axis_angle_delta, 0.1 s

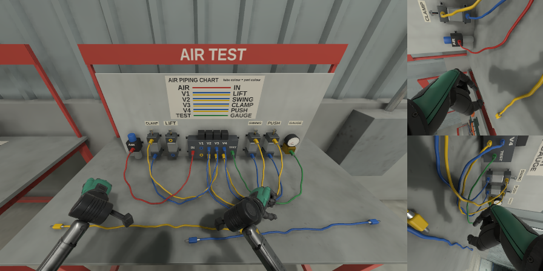R 372 -239 917, -9 -76 -64, 99 -12 -1, 13, tips 15 28 124, 15 67 125, 6 44 74, -10 41 66, -22 40 59. L 392 398 941, -1 76 -65, -100 -1 0, 13, tips 15 -27 124, 15 -67 126, 6 -43 74, -10 -40 66, -21 -39 59. Base. Head 0 30. Camera 116 -1 1395, 84 0 -54, 0 -100 0

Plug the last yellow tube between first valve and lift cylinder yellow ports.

right position: 0.0 0.0 0.0; rotation: -0.86 -0.48 0.18 0.1; gripper: 1.3; thumb: 0.1 0.0 0.0; index: 0.1 -0.1 0.0; middle: 0.0 0.0 0.0; ring: 0.0 0.0 0.0; little: 0.0 0.0 -0.1
left position: 0.0 0.0 0.0; rotation: -0.89 -0.35 -0.30 0.1; gripper: 1.3; thumb: 0.1 0.1 0.0; index: 0.0 0.0 0.0; middle: 0.0 0.0 0.0; ring: 0.0 0.0 0.0; little: 0.0 0.0 -0.1
base: -1.4 3.5 0.0
head: 0.2 -0.1
